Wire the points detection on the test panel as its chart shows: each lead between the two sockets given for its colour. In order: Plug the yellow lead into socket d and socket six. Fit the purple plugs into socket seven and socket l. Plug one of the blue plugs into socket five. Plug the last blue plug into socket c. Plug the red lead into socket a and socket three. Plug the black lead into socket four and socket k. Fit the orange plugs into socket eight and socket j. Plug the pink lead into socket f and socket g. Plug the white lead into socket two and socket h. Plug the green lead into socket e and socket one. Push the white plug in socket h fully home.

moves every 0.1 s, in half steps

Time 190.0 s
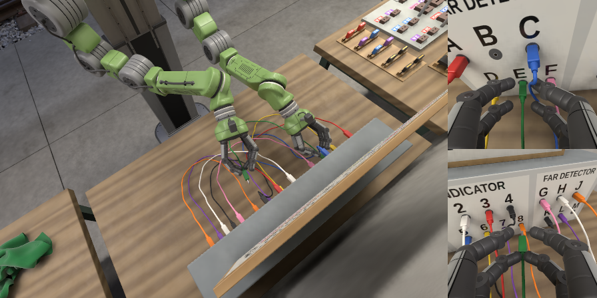C564 R503642305528550418405500468020t518482647i518518646m482509644r482491643e416625388 L563659326558550436420520443020t518519647i518482646m482480647r482520647e482637429

R523492524500492500500 L478462580495492503500
R537492532500488500500 L493450583493488504500
R555492538500484500500 L515444577492482507500r500499500
R566492540499480498500 L534444570492480510500
R577494540499478498500 L549454564490478511500
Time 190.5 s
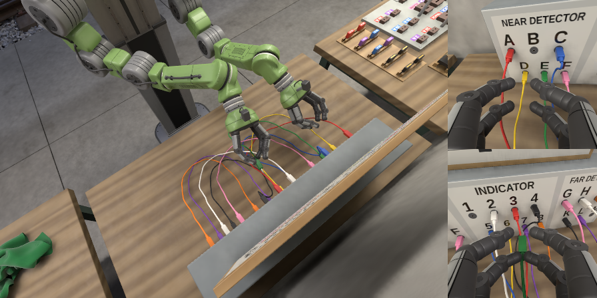C564 R514640313537550422410500457020t518482647i518518646m482509644r482491643e420623390 L564647346563549440427512433019t518518646i518482646m482481647r482518646e477639440

R583498539502478499500 L554468561488476512500
R589498529502478499500 L556484553488476512500
R588504516500480500500 L554492545489480509500
R568510490499486498500 L535498528494486506500
R546512471
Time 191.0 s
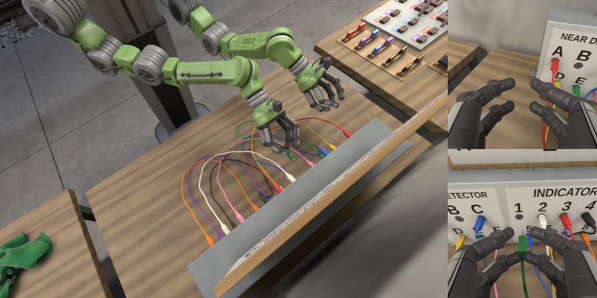C564 R536641318549550429418500443020t518482647i518518646m482509644r482491643e432617388 L578644359569550447439500421019t518518646i518482646m482481647r482518646e481638442

R522508466
R509504476
R500502488
L497496502
R498496501
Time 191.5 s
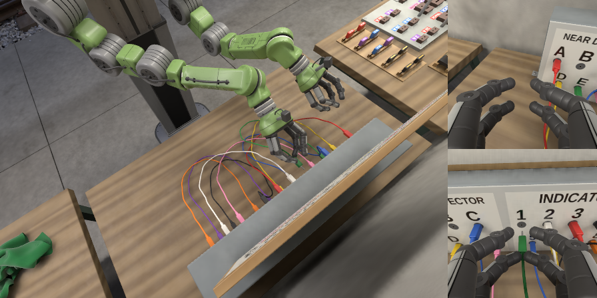C564 R540643313550550429418500442020t518482647i518518646m482509644r482491643e436615384 L578644359569550448440500420019t518518646i518482646m482481647r482518646e481638441

hold
hold
R498498497
R501498495
R506496490501500502500
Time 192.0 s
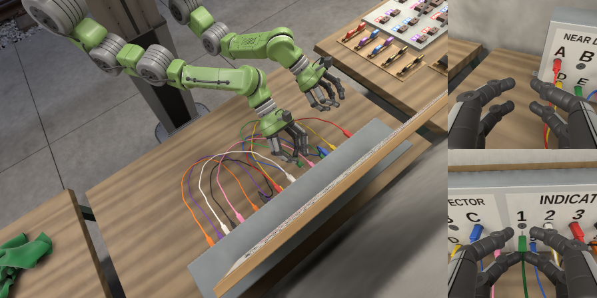C564 R541643312550549429418500442020t518482647i518518646m482509644r482491643e437614384 L578643359569550448440500420019t518518646i518482646m482481647r482518646e481638441

R506498487
R508496486503500501500
R506498487
R505496488
R502500492
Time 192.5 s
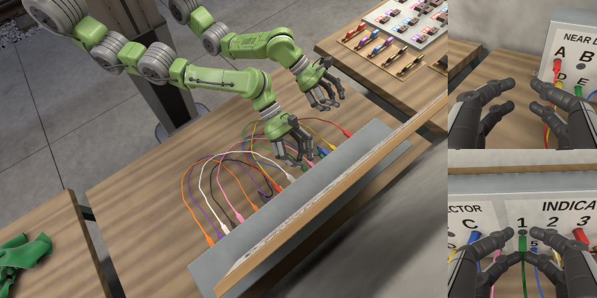C564 R543643309550551430418500442020t518482647i518518646m482509643r482491643e440611382 L578644359569550448440500420019t518518646i518482646m482481647r482518646e481638441

R501496495
hold
hold
R505500488
R509500481
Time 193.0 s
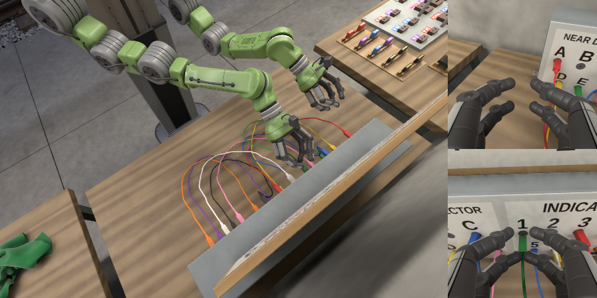C564 R544643308550551430418500442020t518482647i518518646m482509643r482491643e441610381 L578643359569550448440500420019t518518646i518482646m482481647r482518646e481638441

R513500479
R514498473
R514500476
R513498474
R513498474
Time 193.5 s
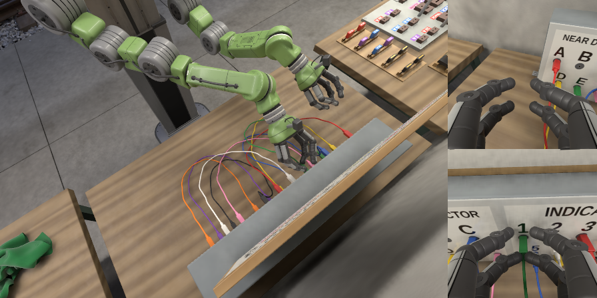C564 R545643307549553430418500443020t518482647i518518646m482511642r482492642e444606379 L577643360569550448440500420019t518518646i518482646m482481647r482518646e481638441

R512498477
R503496489
R495496499
R494496501
hold
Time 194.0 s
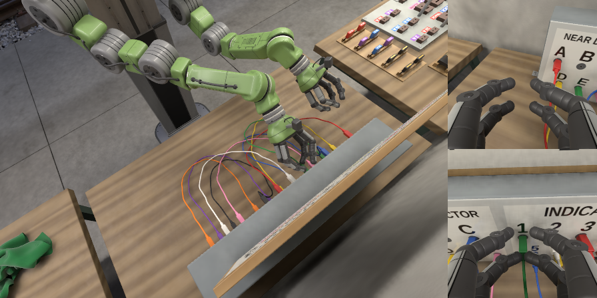C564 R545643307549552430418500442020t518482647i518518646m482510643r482491643e442608380 L578644359569550448440500420019t518518646i518482646m482481647r482518646e481638441

hold
hold
Rm500487494r500513494 Lt500504500i500496500m500497500r500503500
Rm500496498r500505498 Lt500509500i500491500m500492500r500509500
Rt500499500m500501500r500499500 Lt500514500i500486500m500486500r500514500
